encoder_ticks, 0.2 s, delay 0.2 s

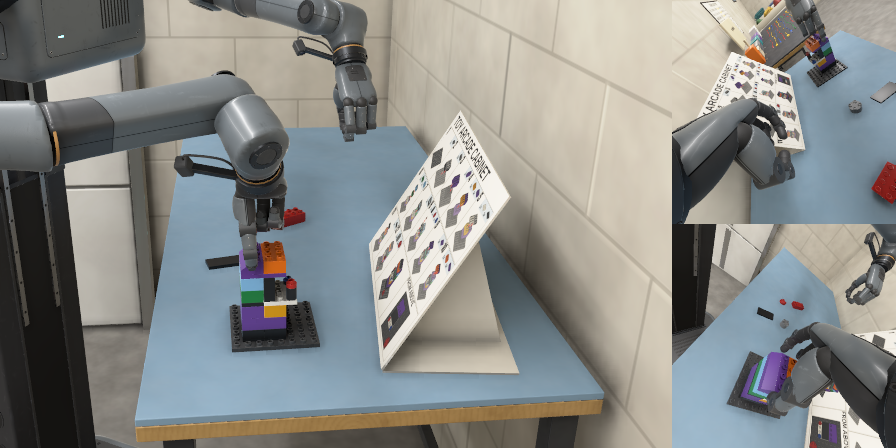R joints 34 50 -49 112 88 -72 -59, 445 -81 142, 2 -2 -100, -37 93 -3, 44, tips 16 8 122, 28 93 125, 6 45 65, -13 42 57. L joints -24 70 7 128 83 -55 -29, 418 330 191, 0 1 -100, -64 77 0, 7, tips 17 -30 107, 25 -63 108, 6 -44 75, -13 -40 67. Torso joints 794. Base. Camera 953 -978 617, -36 85 -39, 92 40 2
2439,2613,1492,3317,3044,1224,1377,44,16,8,122,28,93,125,6,45,65,-13,42,57,1780,2844,2128,3510,2992,1423,1714,7,17,-30,107,25,-63,108,6,-44,75,-13,-40,67,794,0,0,2048

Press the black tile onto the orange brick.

2462,2602,1489,3410,3035,1202,1472,52,17,0,124,28,93,126,6,44,74,-13,40,66,1782,2843,2126,3508,2993,1423,1712,7,17,-30,107,25,-62,109,6,-44,75,-13,-40,67,794,0,0,2048
